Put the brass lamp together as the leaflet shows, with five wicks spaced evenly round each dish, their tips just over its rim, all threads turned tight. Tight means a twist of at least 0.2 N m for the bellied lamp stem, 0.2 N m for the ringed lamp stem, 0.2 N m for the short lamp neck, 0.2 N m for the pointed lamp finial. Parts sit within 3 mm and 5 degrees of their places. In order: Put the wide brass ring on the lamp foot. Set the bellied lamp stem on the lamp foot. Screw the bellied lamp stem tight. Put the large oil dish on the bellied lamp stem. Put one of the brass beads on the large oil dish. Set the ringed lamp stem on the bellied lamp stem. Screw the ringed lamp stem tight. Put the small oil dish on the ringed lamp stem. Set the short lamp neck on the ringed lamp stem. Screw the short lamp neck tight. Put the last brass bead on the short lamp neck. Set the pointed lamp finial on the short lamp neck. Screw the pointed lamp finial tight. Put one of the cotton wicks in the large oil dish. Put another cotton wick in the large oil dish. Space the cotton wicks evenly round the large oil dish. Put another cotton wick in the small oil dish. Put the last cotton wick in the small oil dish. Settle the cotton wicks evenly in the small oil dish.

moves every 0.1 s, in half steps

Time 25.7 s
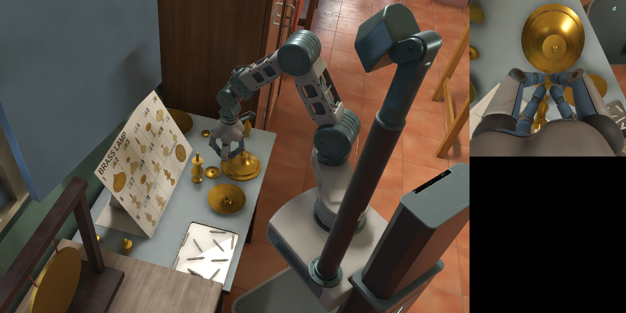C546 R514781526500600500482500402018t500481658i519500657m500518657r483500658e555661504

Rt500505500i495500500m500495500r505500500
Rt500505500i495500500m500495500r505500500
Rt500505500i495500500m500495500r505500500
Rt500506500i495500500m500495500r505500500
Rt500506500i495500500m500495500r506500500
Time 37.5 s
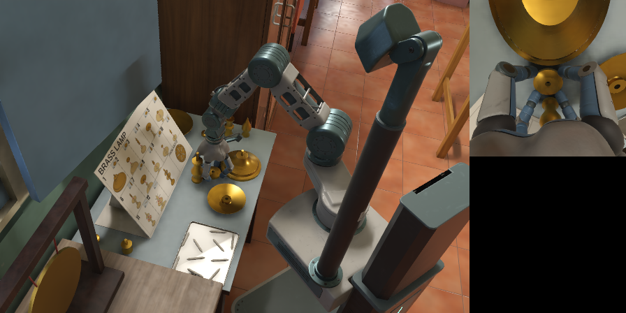C546 R502800522500600500463500407055t500462658i539500658m500536658r466500658e536673506

Rt500506499i493500499m500495499r504500499
Rt500509498i488500497m500489497r509500497
Rt500510497i484500495m500486495r513500495
hold
Ri486500496
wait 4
R500502500
R500500500
R500496500
R500492500
R500488500
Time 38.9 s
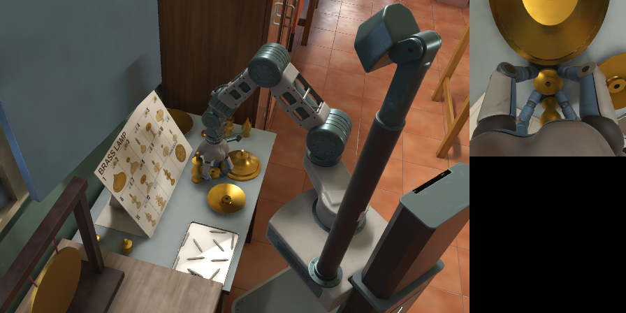C546 R502799522500600500463500407052t500464657i537500658m500534657r468500657e537673505

R500486500
R500482500
R500480500
R500486500
hold
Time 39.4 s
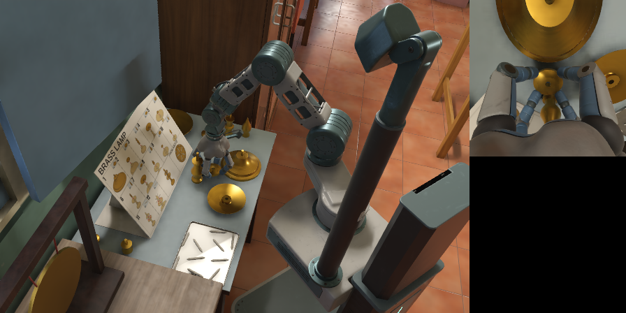C546 R502795521500600500463500407052t500464657i537500658m500534657r468500657e539670505

hold
R503484501
R505468502
R516456505500498500500
R529452510
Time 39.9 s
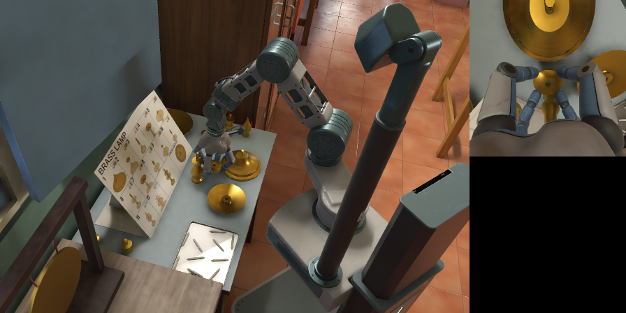C546 R504790522500600500464500407052t500464657i537500658m500534657r468500657e543666504

R540450514499496498500m501487496
R546452517499496498500i486499495m501487496
R547456519500496500500i486499495m501487496r512499496
R551462522500496500500i486499495m501487496r512499496
R554470524500494500500i486499495m501487496r512499496
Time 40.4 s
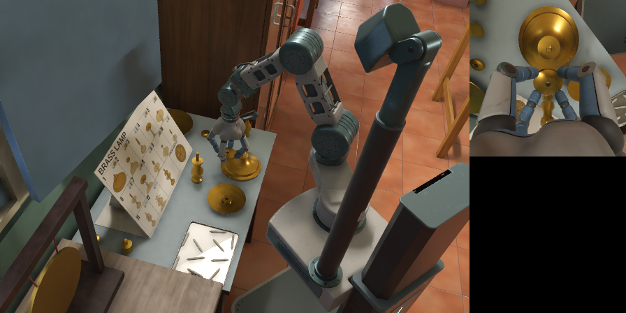C546 R516778527500600500467500406052t500464657i537500657m500534657r468500657e557658503

R557478525499492498500i486499495m501487495
R552488524499492498500i486499495m502487495
R541496520500494500500i486499495m502487495
R529506513i486499495m502487496r512499496
R514512506i486499495m502488496r512499496
